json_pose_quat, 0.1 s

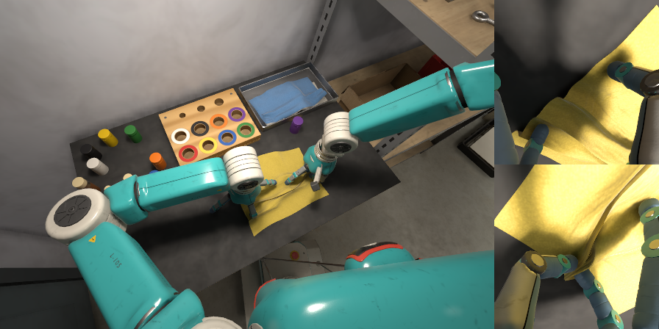R 386 -4 10, -2 2 -100, 95 30 -1, 0, tips 0 -8 120, 76 0 122, 0 6 119, -78 0 121. L 334 198 12, 2 -4 -100, 95 31 0, 84, tips 0 45 123, 93 0 111, 0 -52 122, -93 0 111. Base. Camera 157 236 642, 40 -8 -91, -12 -99 4
{"right": {"position": [0.386, -0.004, 0.010], "rotation": [0.016, -0.590, -0.807, -0.003], "gripper": 0.000, "thumb": [0.000, -0.008, 0.120], "index": [0.076, 0.000, 0.122], "middle": [0.000, 0.006, 0.119], "ring": [-0.078, 0.000, 0.121]}, "left": {"position": [0.334, 0.198, 0.012], "rotation": [0.017, 0.588, 0.808, -0.010], "gripper": 0.084, "thumb": [0.000, 0.045, 0.123], "index": [0.093, 0.000, 0.111], "middle": [0.000, -0.052, 0.122], "ring": [-0.093, 0.000, 0.111]}, "base": [0.000, 0.000, 0.000]}

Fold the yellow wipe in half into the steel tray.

{"right": {"position": [0.388, -0.004, 0.006], "rotation": [0.017, -0.590, -0.807, -0.005], "thumb": [0.000, 0.000, 0.116], "index": [0.075, 0.000, 0.122], "middle": [0.000, -0.004, 0.113], "ring": [-0.075, 0.000, 0.122]}, "left": {"position": [0.335, 0.199, 0.008], "rotation": [0.016, 0.588, 0.809, -0.009], "gripper": 0.052, "thumb": [0.000, 0.036, 0.122], "index": [0.088, 0.000, 0.115], "middle": [0.000, -0.030, 0.122], "ring": [-0.088, 0.000, 0.115]}}
